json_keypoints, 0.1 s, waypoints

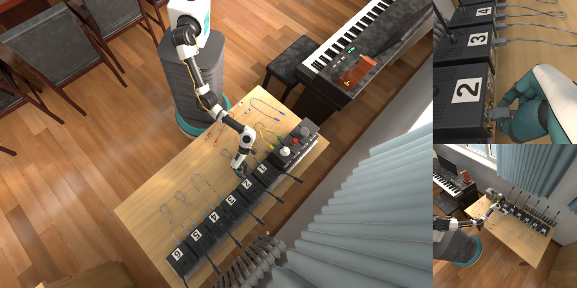R 486 -670 54, 52 -44 -73, -72 -68 -10, 3, tips 9 34 124, 15 59 127, 6 45 62, -10 43 56, -22 42 51. Base. Camera 412 -939 1199, -10 33 -94, 96 28 0
{"arm": {"points": [423.4, -616.8, 141.8, 494.3, -661.8, 55.3, 477.5, -677.7, 52.9], "thumb": [8.8, 34.1, 123.5], "index": [15.4, 59.4, 126.6], "middle": [6.4, 45.1, 62.4], "ring": [-10.5, 42.8, 55.6], "little": [-22.0, 41.7, 50.9]}, "base": [0.0, 0.0, 0.000]}

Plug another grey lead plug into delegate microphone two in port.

{"arm": {"points": [431.3, -619.0, 141.7, 500.9, -666.4, 55.7, 486.1, -679.6, 53.3], "thumb": [17.1, 61.7, 112.7], "index": [21.3, 28.5, 112.1], "middle": [6.3, 45.2, 62.8], "ring": [-10.6, 42.9, 55.5], "little": [-22.2, 41.4, 51.3]}, "base": [0.5, -0.2, 0.000]}
